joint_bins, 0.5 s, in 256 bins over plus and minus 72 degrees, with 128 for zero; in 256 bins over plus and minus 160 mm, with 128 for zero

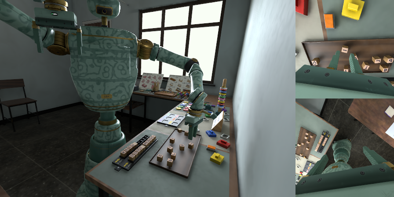R joints 124 39 -95 113 -102 115 -144, 385 -147 469, 0 0 -100, 0 -100 0, 110. L joints 54 68 -82 94 92 -73 80, 389 426 77, -1 1 -100, 51 -86 -1, 31. Torso joints 382. Base. Camera 965 6 437, -93 27 -24, 27 96 4

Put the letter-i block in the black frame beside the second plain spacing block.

128 128 128 128 128 128 128 255 126 126 128 124 127 131 128 72 128 128 128 128
